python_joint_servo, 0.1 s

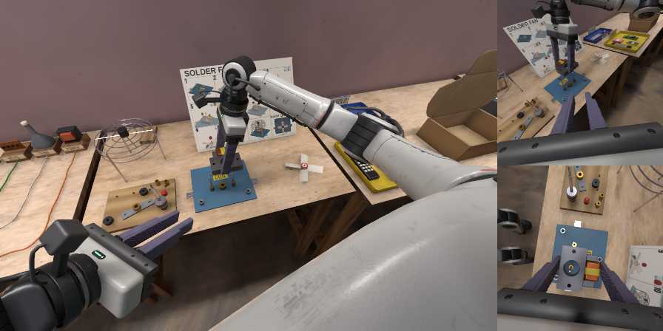R joints 60 34 -51 82 -109 95 -38, 550 -185 120, 6 23 -97, 97 -25 0, 86. L joints 59 49 -80 143 33 -53 -137, 365 -16 198, 44 -69 -58, -84 -54 0, 24. Torso joints 378. Base. Head -30 48. Camera 139 -40 566, 58 -33 -74, -50 -87 0
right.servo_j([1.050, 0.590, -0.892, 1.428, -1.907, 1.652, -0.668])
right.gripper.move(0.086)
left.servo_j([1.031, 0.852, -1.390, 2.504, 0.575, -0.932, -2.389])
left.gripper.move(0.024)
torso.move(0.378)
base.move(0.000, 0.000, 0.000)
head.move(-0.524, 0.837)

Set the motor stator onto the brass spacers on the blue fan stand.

right.servo_j([1.053, 0.593, -0.890, 1.431, -1.904, 1.657, -0.669])
right.gripper.move(0.069)
left.servo_j([1.030, 0.853, -1.390, 2.506, 0.573, -0.932, -2.389])
